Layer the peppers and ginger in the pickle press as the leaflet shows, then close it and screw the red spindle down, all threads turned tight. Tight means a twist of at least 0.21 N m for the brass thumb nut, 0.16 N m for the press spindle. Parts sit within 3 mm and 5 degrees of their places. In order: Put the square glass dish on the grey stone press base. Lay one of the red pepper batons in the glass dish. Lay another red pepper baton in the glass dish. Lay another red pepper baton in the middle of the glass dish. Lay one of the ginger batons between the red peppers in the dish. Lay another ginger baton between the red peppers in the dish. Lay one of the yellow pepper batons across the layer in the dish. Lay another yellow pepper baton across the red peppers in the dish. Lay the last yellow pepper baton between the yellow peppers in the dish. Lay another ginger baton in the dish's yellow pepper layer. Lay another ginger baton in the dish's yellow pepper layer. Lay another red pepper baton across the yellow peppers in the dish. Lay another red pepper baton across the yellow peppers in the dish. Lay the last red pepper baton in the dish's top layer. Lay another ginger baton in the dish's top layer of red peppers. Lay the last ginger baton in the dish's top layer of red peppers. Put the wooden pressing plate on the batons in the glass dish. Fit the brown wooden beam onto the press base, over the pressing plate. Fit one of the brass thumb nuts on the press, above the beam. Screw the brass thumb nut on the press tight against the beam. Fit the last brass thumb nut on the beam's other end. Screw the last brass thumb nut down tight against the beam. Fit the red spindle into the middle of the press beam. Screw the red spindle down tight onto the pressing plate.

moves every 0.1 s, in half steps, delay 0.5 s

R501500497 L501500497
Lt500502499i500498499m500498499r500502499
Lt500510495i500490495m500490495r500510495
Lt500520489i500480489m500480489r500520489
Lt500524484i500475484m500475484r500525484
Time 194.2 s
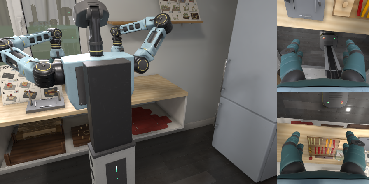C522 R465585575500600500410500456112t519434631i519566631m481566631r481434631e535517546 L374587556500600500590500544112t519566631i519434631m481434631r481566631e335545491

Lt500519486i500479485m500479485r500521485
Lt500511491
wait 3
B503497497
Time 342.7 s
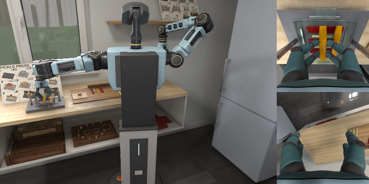C522 R544585613500600500400500491112t519434631i519566631m481566631r481434631e598516560 L330648577500600499593500537017t519516631i519484631m481484631r481516631e371576515

hold
hold
hold
L499498498499500504500
L497496497496500512500m500499500
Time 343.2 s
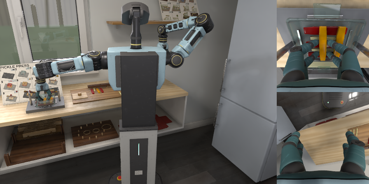C522 R544585613500600500400500491112t519434631i519566631m481566631r481434631e598516560 L330651577500600500593500537022t519519631i519481631m481482631r481519631e371576515

L494494494491500522500r500501500
L489490491488500532500e503500490
L486490490484500539500e503500490
L484490491485500543500
L487490492488500538500
L490492495491500529500t500501500i500499500
L495494498493500517500
L499496498495500510500
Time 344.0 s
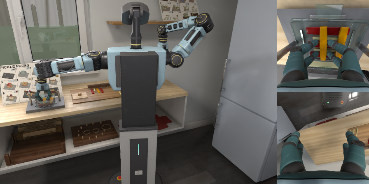C522 R544585613500600500400500491112t519434631i519566631m481566631r481434631e598516560 L329650576492600496593509537022t519519631i519481631m481481631r481519631e371576514

L504498501495500510500
L511496501494500515500
L516496503494500519500m500499500
L516496503492500520500
L514498504494500515500
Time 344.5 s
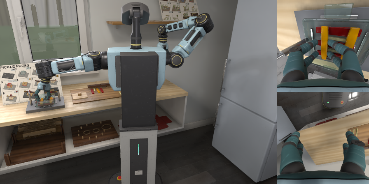C522 R544585613500600500400500491112t519434631i519566631m481566631r481434631e598517560 L326649575469594488588533535023t519520631i519480631m481481631r481520631e371575514

hold
hold
Lt500496500i500505500m500505500r500495500
hold
Lt500496500m500505500
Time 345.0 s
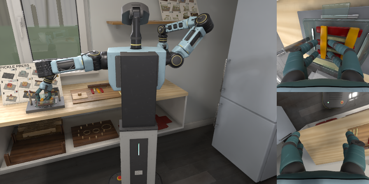C522 R544585613500600500400500491112t519434631i519566631m481566631r481434631e598517560 L327648575461591485585542534024t519520631i519480631m481480631r481520631e371575514

Li500503499m500503499r500497499
Lt500496499i500506498m500507498r500493498
Lt500499500i500503499m500503499r500497499
L501498497t500497499i500506498m500506498r500494498
L494498496499500503500t500501501i500498501m500498501r500503501
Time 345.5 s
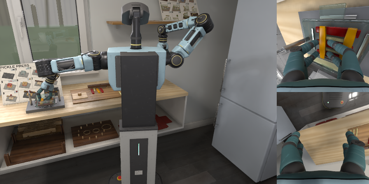C522 R544585613500600500400500491112t519434631i519566631m481566631r481434631e598517560 L328649576458589483583545533018t519517631i519483631m481482631r481517631e371574515

L489500491
L484500491499500504500t500501501
L484500491
L487500494
hold
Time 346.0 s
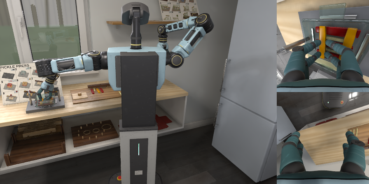C522 R544585613500600500400500491112t519434631i519566631m481566631r481434631e598517560 L328649576458589483583545533008t519514630i519489629m481489630r481511630e371574515

hold
L501498497
hold
hold
L506488500
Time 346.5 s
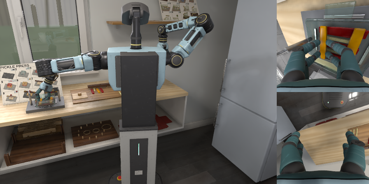C522 R544585613500600500400500491112t519434631i519566631m481566631r481434631e598517560 L325649575457588483582547533012t519515631i519486631m481486631r481514631e371574515

L511478501502500495500
L516468505508500480500
L521464506515500463500e508514480
L523462507520500449500
L523458507523500439500t500506500i500494500m500493500r500506500
L523440507522502442500i500493500
L520422508520502449500r500506500
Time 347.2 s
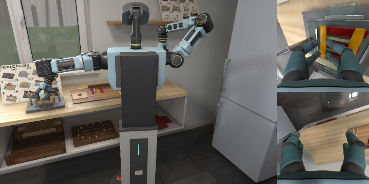C522 R544585613500600500400500491112t519434631i519566631m481566631r481434631e598517560 L325647575459590484583544533012t519515631i519486631m481486631r481514631e371574514

L516402505514500466500e501506502
L511396502508500480500
L506408498
L503430497
L501456497
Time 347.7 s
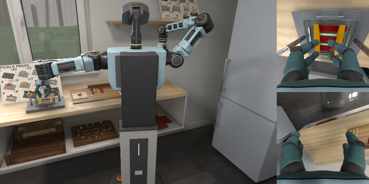C522 R544585613500600500400500491112t519434631i519566631m481566631r481434631e598516560 L330638577492600497593509536023t519520631i519481631m481480631r481519631e372576512

hold
hold
hold
hold
hold
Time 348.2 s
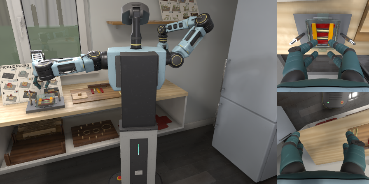C522 R544585613500600500400500491112t519434631i519566631m481566631r481434631e598516560 L331622577500600501593500536025t519520631i519479631m481479631r481521631e372576513

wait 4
L513498506t500497500i500503500m500503500r500497500
L525498517t500496499i500504499m500504499r500496499
L550498536t500498500i500503500m500503500r500497500
L573498553500498500500t500497499i500504499m500504499r500496499
L594498571t500501500i500499500m500499500r500501500
L611498582t500500501i500500501m500500501r500500501
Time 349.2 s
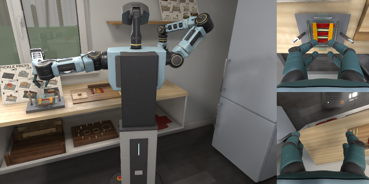C522 R544585613500600500400500491112t519434631i519566631m481566631r481434631e598516560 L331621577500600500593500537024t519520631i519479631m481480631r481521631e372576513

L620498590502498499500t500501501m500499501e487486549
L625498592502496499500e487484560
L625498594
L627498592
L627502594502496499500
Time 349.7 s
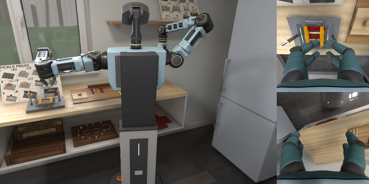C522 R544585613500600500400500491112t519434631i519566631m481566631r481434631e598516560 L344621588500600500593500537019t519517631i519482630m481483630r481518631e371574516

L627506594
L625514594
L625524592501498497500
L623532593501498497500
L622536591501496497500e530468623
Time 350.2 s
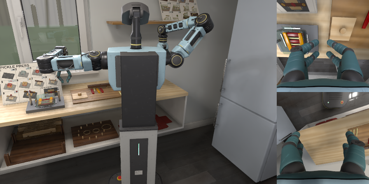C522 R544585613500600500400500491112t519434631i519566631m481566631r481434631e598516560 L367622606499600500592501539019t519518632i519482631m481482631r481518632e368570529

L622538591
L620540592502496499500
L617548587
L608558581
L585574564
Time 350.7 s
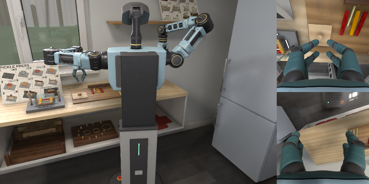C522 R544585613500600500400500491112t519434631i519566631m481566631r481434631e598516560 L390626624499600500591501541019t519518632i519482631m481482631r481518632e370564550

L562584544504498499500
L536580524
L516564509
L505540502
hold
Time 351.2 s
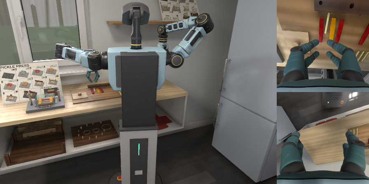C522 R544585613500600500400500491112t519434631i519566631m481566631r481434631e598517560 L410636640499600499591501542019t519518632i519482631m481482631r481518632e380562572

hold
hold
L501500497500500500500
hold
hold
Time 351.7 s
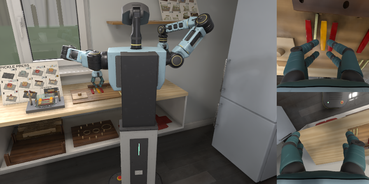C522 R544585613500600500400500491112t519434631i519566631m481566631r481434631e598517560 L415647643500600500590500543019t519518632i519482631m481482631r481518632e384566578

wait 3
L500498500
Lt500496500i500504500m500504500r500496500
L500510500500502500500t500495498i500507498m500507498r500493498
L501522497500504500500t500497500i500503500m500503500r500497500
L501536497t500499500r500499500
L501542497500504500500
L499540498
L499534498
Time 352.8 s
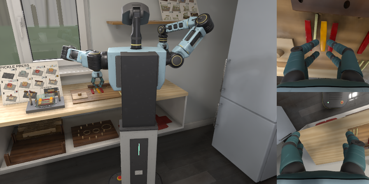C522 R544585613500600500400500491112t519434631i519566631m481566631r481434631e598517560 L415648643500600500590500543014t519515631i519485631m481485631r481515631e384566578

hold
L501512496
L502504489
L506502479
L509502465
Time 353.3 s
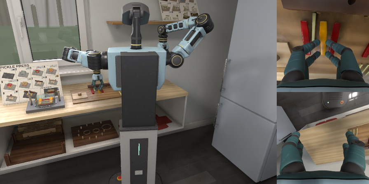C522 R544585613500600500400500491112t519434631i519566631m481566631r481434631e598517560 L415654643500600500591500541012t519514631i519486631m481486631r481514631e385569579

L512502456t500501500
L512502449e482490479
L513502447
L515502444
L515502444
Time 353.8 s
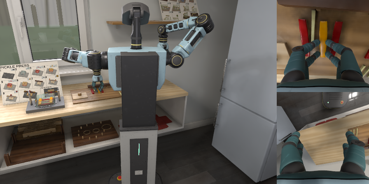C522 R544585613500600500400500491112t519434631i519566631m481566631r481434631e598517560 L415656642500600500591500541012t519514631i519486631m481486631r481514631e385570579

L515500451
L511500458
L509500470m500501500
Li500500499r500500499
hold
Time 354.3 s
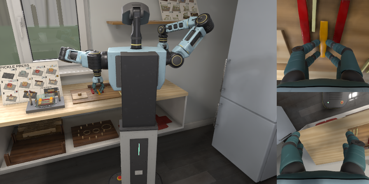C522 R544585613500600500400500491112t519434631i519566631m481566631r481434631e598517560 L418656632500600501591500541012t519514631i519486631m481486631r481514631e381568573

hold
hold
Li500500501
Lr500500501
hold
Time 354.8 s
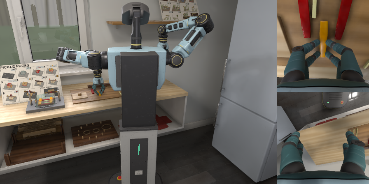C522 R544585613500600500400500491112t519434631i519566631m481566631r481434631e598517560 L419656627500600501591500541012t519514631i519486631m481486631r481514631e379568571

Lt500500501
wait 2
Lt500504501i500497500m500497500r500503500
Lt500509500i500492500m500493500r500508500
Lt500510500r500507500
Lt500507499i500495500
Lt500501500i500499500r500501500
Lt500498500
hold
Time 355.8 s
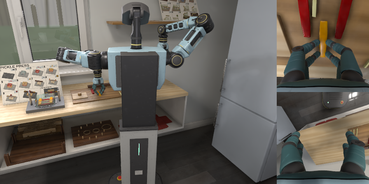C522 R544585613500600500400500491112t519434631i519566631m481566631r481434631e598517560 L419656627500600500591500541017t519517632i519483631m481484631r481516631e379568571

L500504500500504500500
L498510501501506502500t500495500i500505500m500504500r500496500
L499510503t500494500i500506500m500506500r500494500
Lt500498499i500503499m500502499r500498499
L500502500500502500500t500495498i500508497m500508497r500492497
hold
L499502498m500506498r500494498
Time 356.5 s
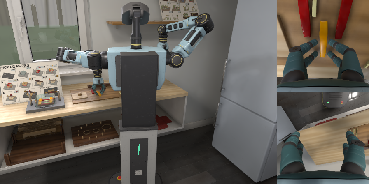C522 R544585613500600500400500491112t519434631i519566631m481566631r481434631e598517560 L419657627500600500592500540026t519521632i519479631m481479631r481521631e379568571

Lr500495499
hold
hold
L499488498
L499470498
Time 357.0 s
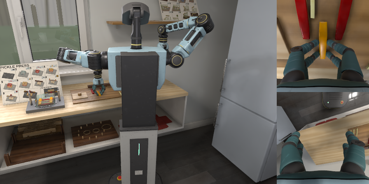C522 R544585613500600500400500491112t519434631i519566631m481566631r481434631e598517560 L419658627500600500592500538017t519517631i519484631m481484630r481516630e379568572

L499438498
L499410496
L488392489
L472386480
L440396461
L409410445
L387424431
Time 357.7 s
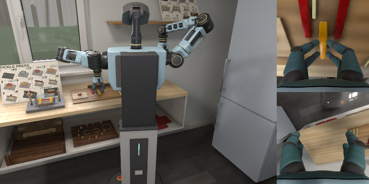C522 R544585613500600500400500491112t519434631i519566631m481566631r481434631e598517560 L419653627500600500592500538017t519517631i519484631m481484630r481516631e378567570

L374434423
L368442418498502501500
L366448419
L366458417
L363468416e506540394
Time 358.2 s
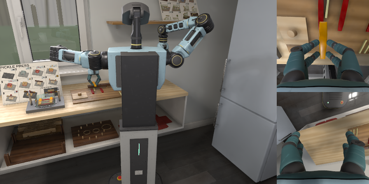C522 R544585613500600500400500491112t519434631i519566631m481566631r481434631e598517560 L408632621500600501592500538017t519517631i519484631m481484630r481516631e371564554

L360482413
L360490413
L360498413
L360500413
L359500411e517524445
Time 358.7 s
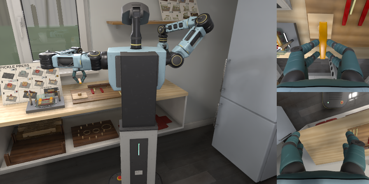C522 R544585613500600500400500491112t519434631i519566631m481566631r481434631e598517560 L385623608500600501593499537017t519517631i519484631m481484630r481516631e368568534

L360500413499502503500e514522461
L365498415
L376500422
L402500436
L429500453
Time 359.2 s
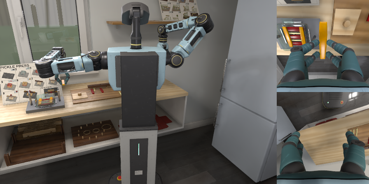C522 R544585613500600500400500491112t519434631i519566631m481566631r481434631e598517560 L356622590501600501593499537017t519517631i519484631m481484630r481516631e371575515

L459498472
hold
hold
hold
hold
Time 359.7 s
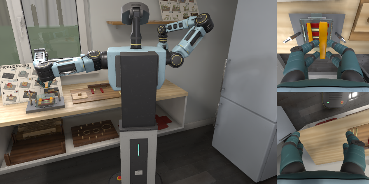C522 R544585613500600500400500491112t519434631i519566631m481566631r481434631e598516560 L334622577501600501593499537017t519517631i519484631m481484630r481516631e373577511

hold
hold
hold
hold
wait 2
L503508497
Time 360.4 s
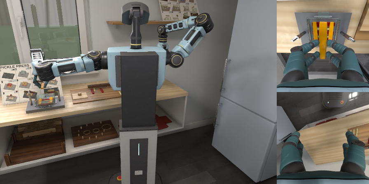C522 R544585613500600500400500491112t519434631i519566631m481566631r481434631e598516560 L331622576500600500593500537017t519517631i519484631m481484630r481516631e373577511

L503524497
L505550496500498500500e502508495
L505576496e502508495
L505600496e503514497
L505612496
L503606497500500500500
L503590497
L502568495
L503548497
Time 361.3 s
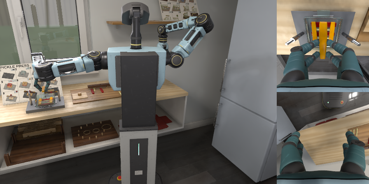C522 R544585613500600500400500491112t519434631i519566631m481566631r481434631e598517560 L332632576500600500593500537017t519517631i519484631m481484630r481516631e373578511

L503528497
hold
hold
hold
hold
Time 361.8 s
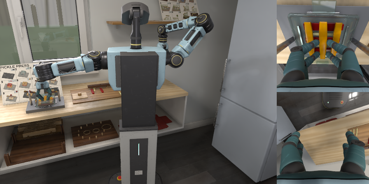C522 R544585613500600500400500491112t519434631i519566631m481566631r481434631e598516560 L332649575500600499593500537017t519517631i519484631m481484630r481516631e372578512

hold
Lt500498499i500503499m500503499r500497499
Lt500499500i500499500m500501500r500501500
Lt500502500i500498500m500498500r500502500
Lr500502500
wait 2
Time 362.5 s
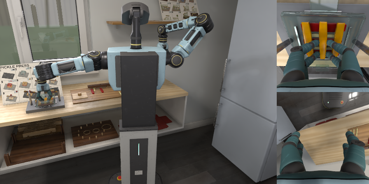C522 R544585613500600500400500491112t519434631i519566631m481566631r481434631e598516560 L332651575500600500593500537017t519517631i519484631m481484630r481516631e372578513

L501494497
L501484497
L501468497i500499500r500501500e504506492
L501452497t500501500m500499500r500502500
L502428499t500513500i500487500m500487500r500513500
L502402499t500524501i500475501m500475501r500525501
